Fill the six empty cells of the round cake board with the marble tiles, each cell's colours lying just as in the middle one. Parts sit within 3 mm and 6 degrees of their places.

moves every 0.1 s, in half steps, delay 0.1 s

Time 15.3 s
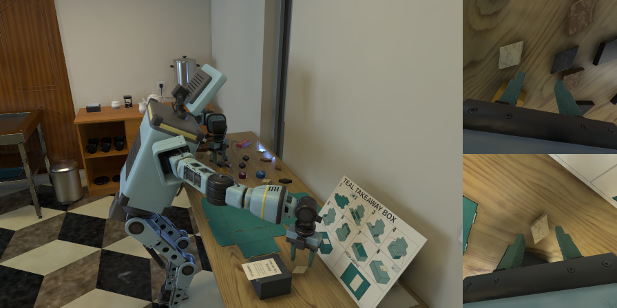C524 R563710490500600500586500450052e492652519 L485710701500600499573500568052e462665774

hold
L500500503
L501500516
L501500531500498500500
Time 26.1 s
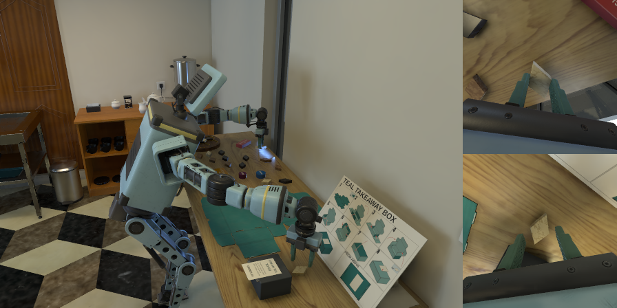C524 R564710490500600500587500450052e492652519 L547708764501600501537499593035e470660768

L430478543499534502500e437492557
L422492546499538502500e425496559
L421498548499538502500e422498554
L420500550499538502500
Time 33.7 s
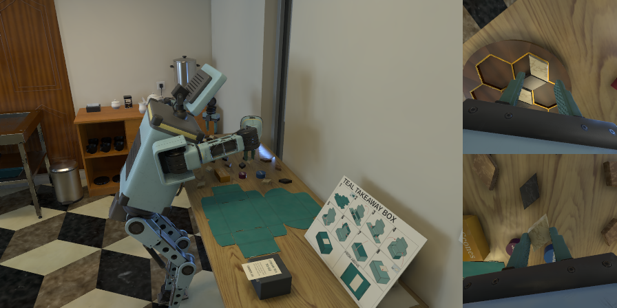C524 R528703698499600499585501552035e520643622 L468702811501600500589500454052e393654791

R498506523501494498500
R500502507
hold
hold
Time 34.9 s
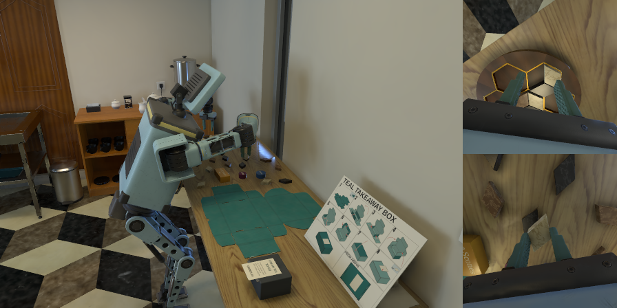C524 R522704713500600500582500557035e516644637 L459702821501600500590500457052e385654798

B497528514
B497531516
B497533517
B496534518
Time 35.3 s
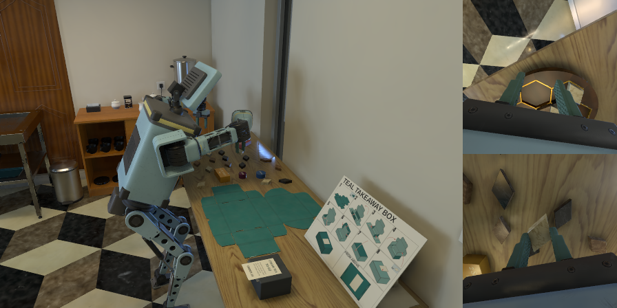C524 R514704731500600500579500561035e511644654 L446702835501600500592500461052e373654809

B496536519
B496537520
B496537520
B496537519
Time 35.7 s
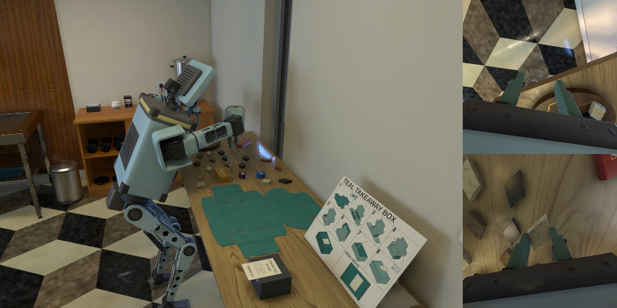C524 R502704752500600500575500566035e504644675 L428702852501600500594499467052e357654822

B496537519
B496536519
B496534518
B497532517
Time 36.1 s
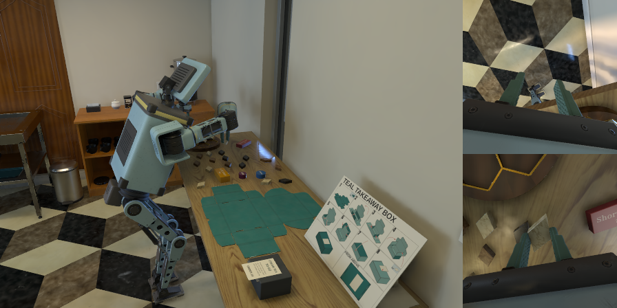C524 R489704772500600500571500570035e496644696 L409702868501600500596499472052e341654833

B497530516
B497528514
B497525513
B498521511
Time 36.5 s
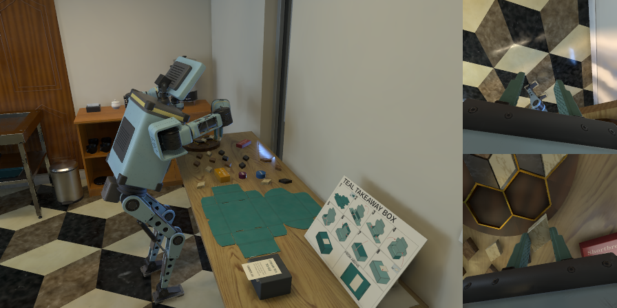C524 R479704787500600500568500573035e489644711 L395702879501600500597499477052e327654841

B499518510
B499514508
B499511505
B499506503
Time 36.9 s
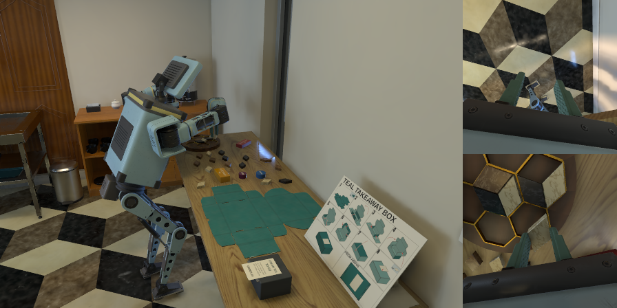C524 R473704795500600500566500575035e485644719 L387702885501600500598499479052e320654845

hold
hold
hold
hold
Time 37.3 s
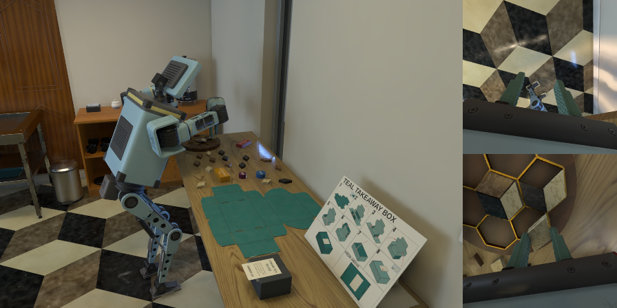C524 R473704795500600500566500575035e484644719 L386702885501600500598500479052e320654845

hold
hold
hold
R501502498
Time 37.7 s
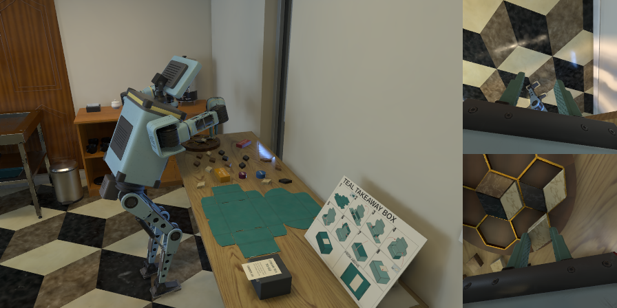C524 R473704795500600500566500575035e484644720 L386702885501600500598500479052e320654845

R506512495
R512520491
R510516493500502500500
hold
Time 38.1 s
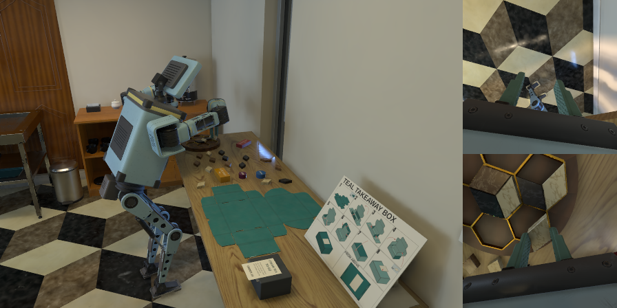C524 R475707794500600500567500575035e486645718 L386702885501600500598500479052e320654845

hold
hold
R497504498
R495508496
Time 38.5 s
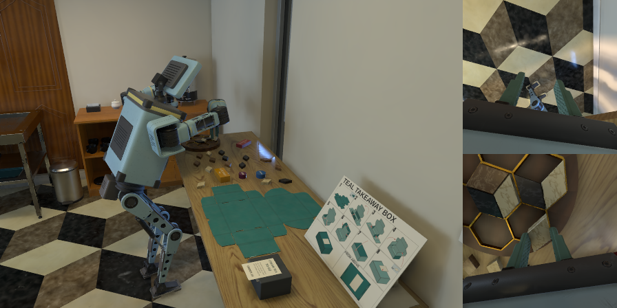C524 R474708794500600500567500574035e486645718 L386702885501600500598500479052e320654845

R497514498
R500516500
R500518500
R500516500
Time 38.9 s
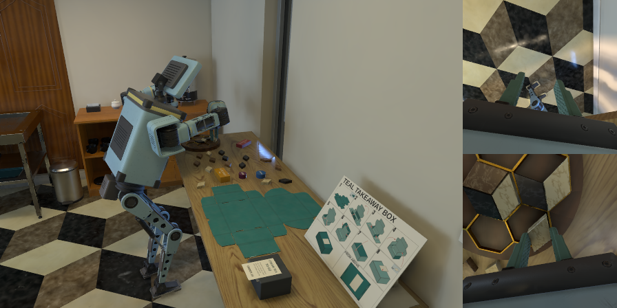C524 R474711793500600500567500574035e486647718 L386702885501600500598500479052e320654845

R500514500
R502510501
R504506501
R503502500
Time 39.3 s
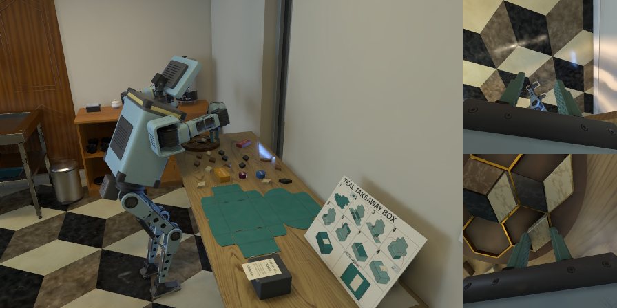C524 R474714793500600500567500574035e486648718 L386702885501600500598500479052e320654845

hold
R500500500
R500500500500500500510
R500500500500500500508
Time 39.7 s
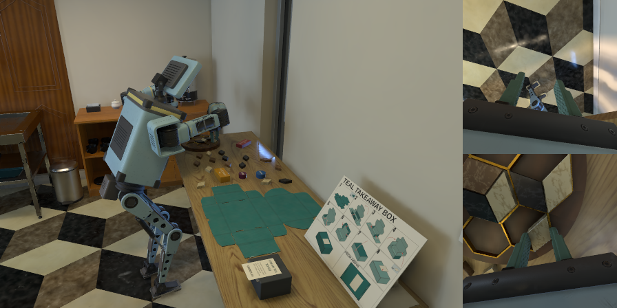C524 R474714793500600500567500574040e486648718 L386702885501600500598500479052e320654845

hold
hold
R500498500 L502500497
R502480497 L508500479
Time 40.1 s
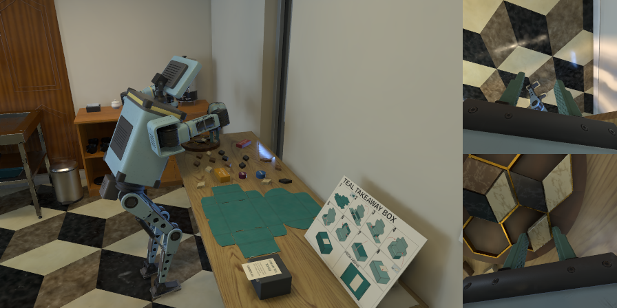C524 R474713793500600500567500574043e486648718 L386702885501600500598500479052e320654845

R507462490500500500509 L519500459
R525462471500502500500 L528500436
R543470450500504500500 L538500416
R559484435500506500500 L543500407
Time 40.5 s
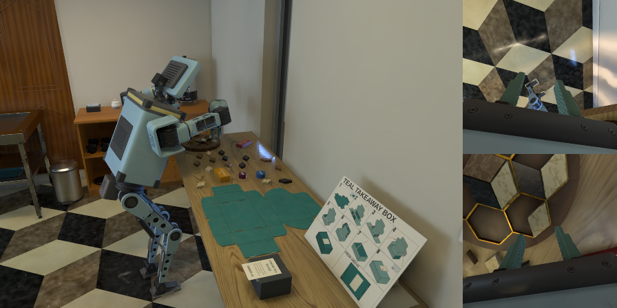C524 R480706787500600500568500573052e491644712 L392702872501600501598500479052e320654845

R568494423500510500500 L545500404
R569500422500510500500 L545502404
R569500422500508500500 L544502403
R570500420499510502500 L544502403
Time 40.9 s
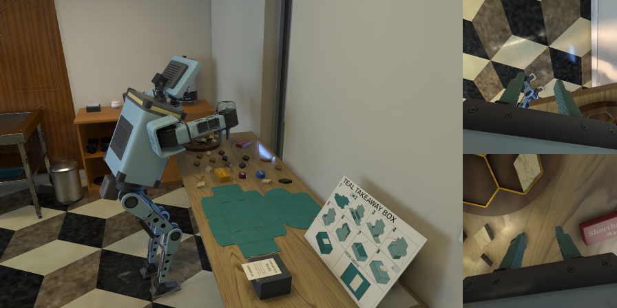C524 R495705770500600501573499569052e500643694 L402702850501600501598500479052e325655848

R569500419499510502500 L545502404
R568500421500508500500 L545504404e569512522
R569500422498508499500e514496425 L544502405
R570500420498510499500e510498427 L544502405500502500500
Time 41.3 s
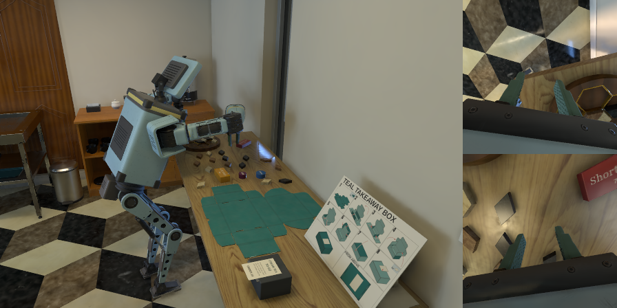C524 R510705752500600500577500563052e505643676 L412703828501600500598499479052e340658853

R569502422500510500500e506498432 L545504404
R560514430500510500500e505510441 L545504404
R552522441500510500500e502510454 L545502404
R531530463e502516474 L544504403
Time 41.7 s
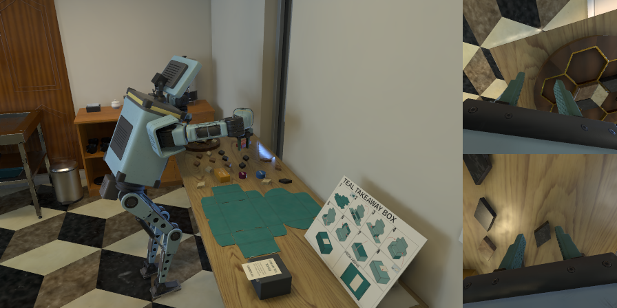C524 R524708737500600500582500557052e506644663 L422704807500600500598500478052e363661855

R515524486500504500500 L545502404500500500500
R504520495498504499500 L544504403
R503504500 L544502405e617500461
L545504404e613484453
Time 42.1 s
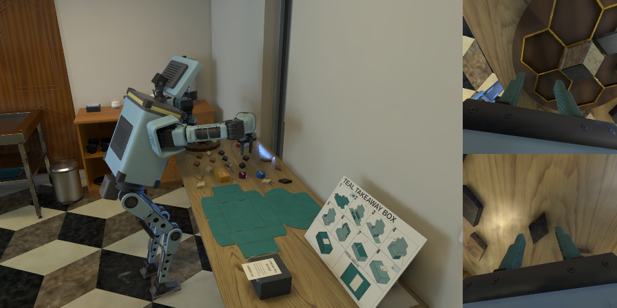C524 R526712735500600500583500555052e507646662 L432704785500600500598500478052e391663848

L545502404e608486444
L545502404e602496432
L545502404e594500426
L546502402
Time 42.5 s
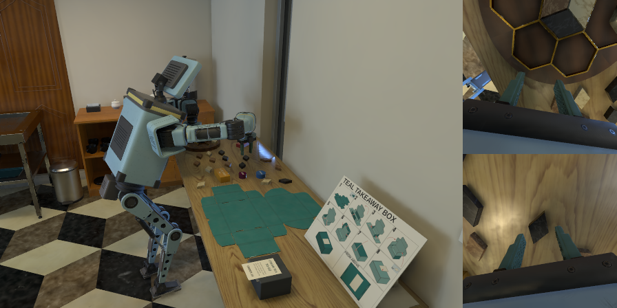C524 R526711735500600500583500555052e507646662 L442705764500600500598500478052e414661834

L544504403
L539512412
L533522427
L521528456
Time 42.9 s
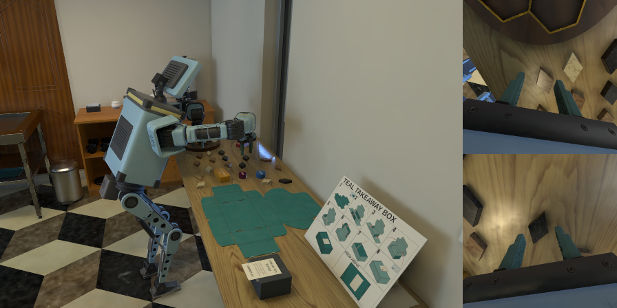C524 R526712735500600500583500555052e507646662 L451708745499600500598501478052e428663817

L509528482
L504518495
hold
hold
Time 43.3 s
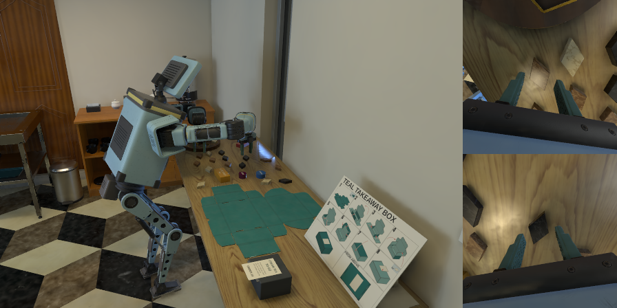C524 R526712735500600500583500555052e507646662 L453712742500600500598500478052e429665815

hold
L498516499
L495530496501498498500
L497528498
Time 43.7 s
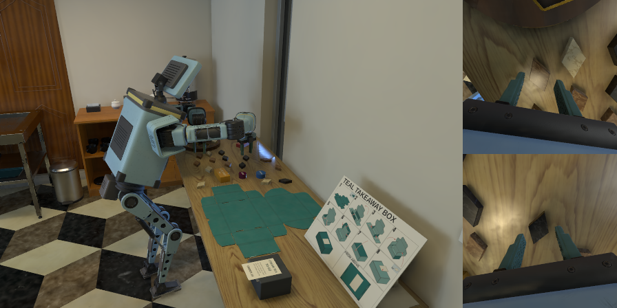C524 R526712735500600500583500555052e507646662 L452715742500600500598500479052e429667815

L498518499
L500510500
hold
hold
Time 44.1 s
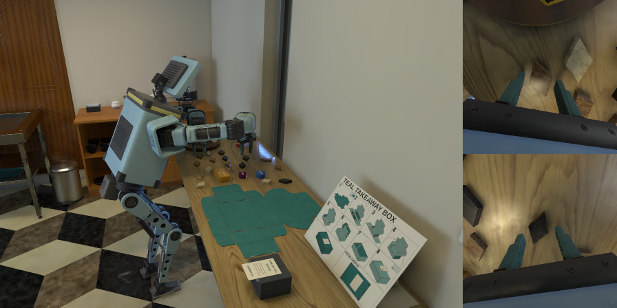C524 R526712735500600500583500555052e507646662 L452717742500600500598500479052e429668815

L500500500500500500460
L500500500500500500460
L500500500500500500460
L500500500500500500490
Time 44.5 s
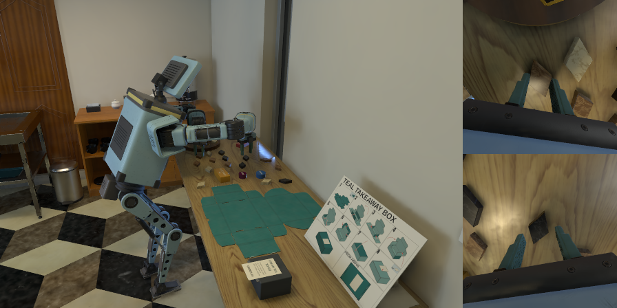C524 R526712735500600500583500555052e507646662 L452717742500600500598500479035e429668815

L500496500500500500490
L500480500500500500490
L500460503500502500500
L502450521500510500500
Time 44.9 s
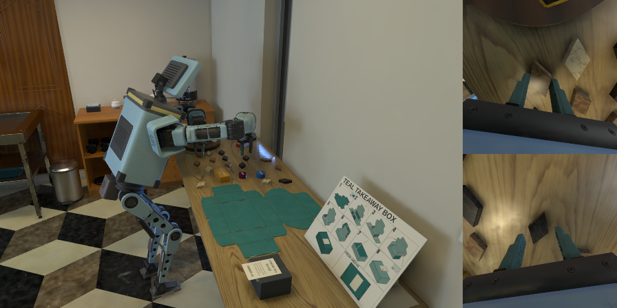C524 R526712735500600500583500555052e507646662 L452713742500600500598500479035e429666815

L505450544500518500500
L508464569500528503500
L508480589500534503500
L508492599500536500500e443490569
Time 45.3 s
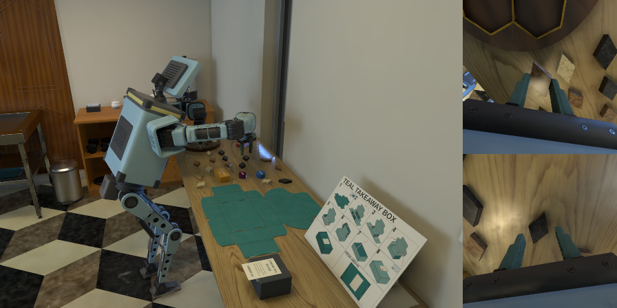C524 R526712735500600500583500555052e507646662 L453705756500600500592500460035e422662825

L508498602500538500500e438490566
L510500600500540500500
L511500601500540500500
L510500600500538500500
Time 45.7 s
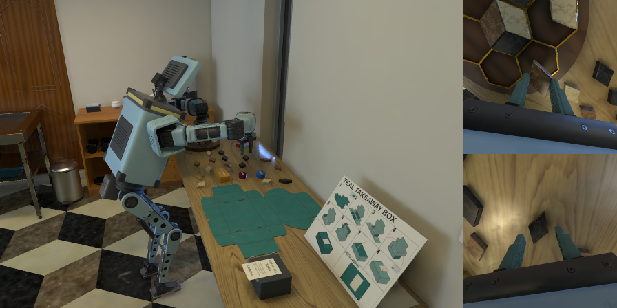C524 R526712735500600500583500555052e507646662 L455705778500600500576500435035e408661839

L508498602502538501500
L510500600502538501500
L511500598500538500500
L510500590500538500500
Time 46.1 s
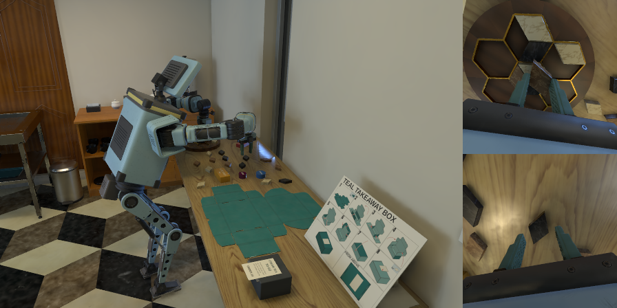C524 R526712735500600500583500555052e507646662 L457705798500600500557500418035e399661845

L506502578500538500500
L505508554500532500500
L503510530500524500500
L502506511500514500500
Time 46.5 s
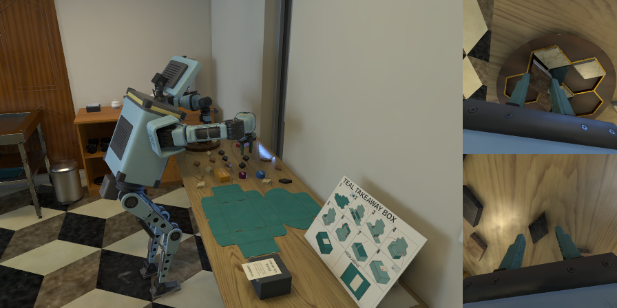C524 R526712735500600500583500555052e507646662 L458706814500600500533500406035e390661849

hold
hold
L500500500
hold
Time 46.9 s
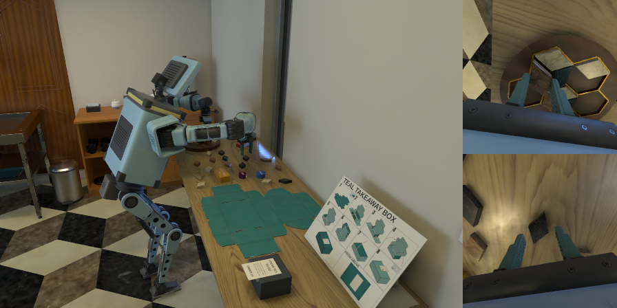C524 R526712735500600500583500555052e507646662 L458707814500600500531500405035e390661849

R498510499 L501508498500498500500
R496526499500502500500 L500518497e500502500
R496532499500504500500 L500524497502498501500e500504500
R497524500 L500522500e500506500
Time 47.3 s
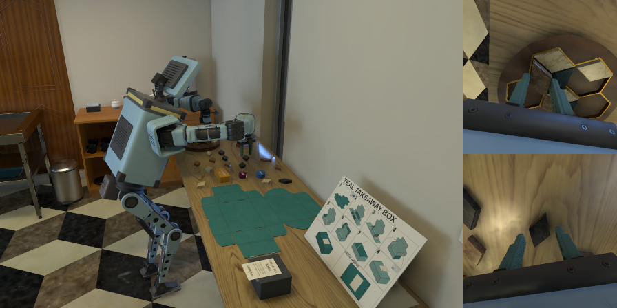C524 R525716735500600500584500554052e507648662 L459710814500600500532500405035e390662849

R500512500 L500518500
R500506500
hold
hold
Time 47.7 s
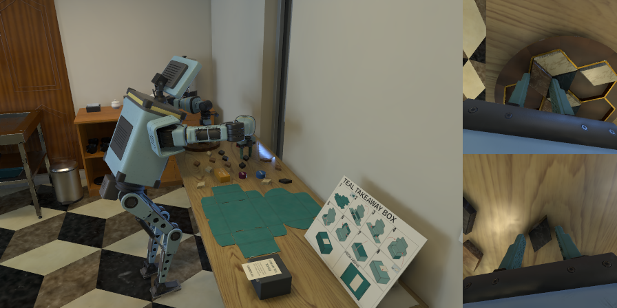C524 R525718735500600500584500554052e507649662 L459712814500600500532501405035e390663849

hold
R500500500500500500460 L500500500500500500510
R500500500500500500460 L500500500500500500508
R500500500500500500460
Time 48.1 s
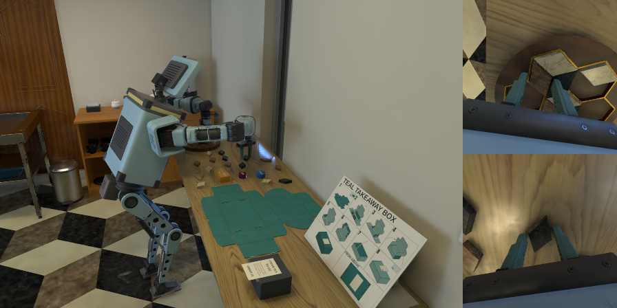C524 R525718735500600500584500554035e507649662 L459712814500600500532500405044e390663849

R500500500502500501465
hold
hold
R500490500 L497490500
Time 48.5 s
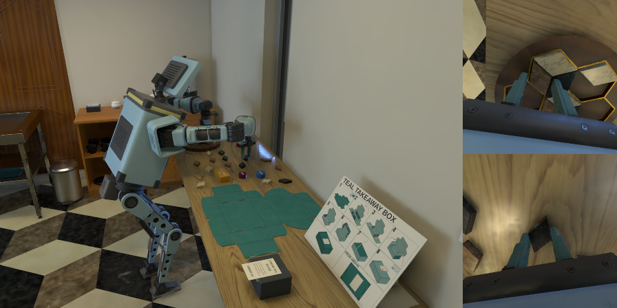C524 R525718735500600501584500554035e507649661 L459712814500600500532500405043e390663849

R500470500 L492472504
R491452508498496499500 L474462515500500500509
R477446520498488499500 L445466529
R462454534500478500500 L425474543498502499500
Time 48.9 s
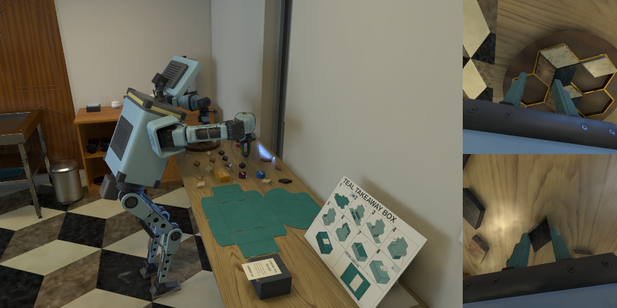C524 R523709737500600500582500557035e507645663 L452705817500600501532501405052e384660851

R451470545500468500500 L411478551498504499500
R443486552500464500500 L409484551499504502500
R441494555500462500500e495490549 L415488546
R439498554500462500500 L432494537500502500500
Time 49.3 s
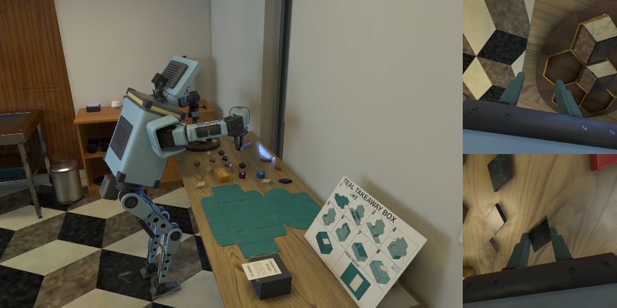C524 R511705748500600500564500577035e506643672 L433701828500600500530500405052e362658855

R440500553502464501500 L458502523500504500500
R442500554502462501500 L479506512
R443500552500462500500 L494502505
R442500554500462500500 L499500502
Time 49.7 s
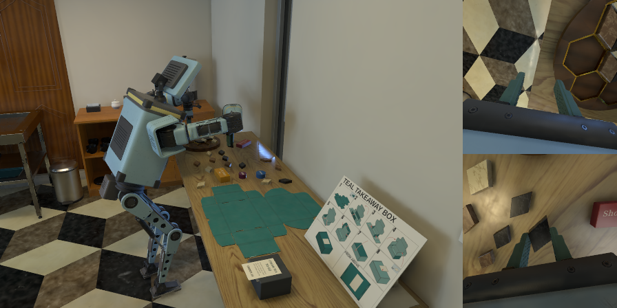C524 R498705759500600500539500592035e504643683 L427702831500600500528500404052e354658855

R441500555500462500500
R439500554500462500500
R439500554502462501500
R442500554502464501500
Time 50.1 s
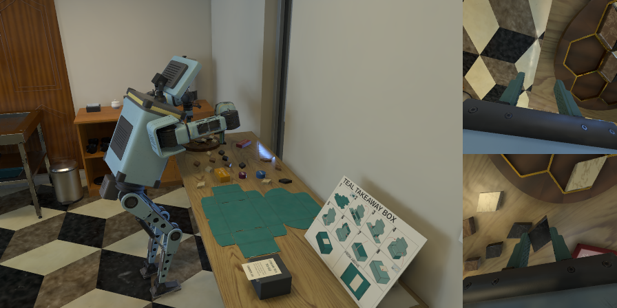C524 R484705772500600500511500599035e499644697 L427702831500600500528500404052e354658855

R442500554500464500500
R443500552500462500500
R445502549500462500500
R455508539502466501500
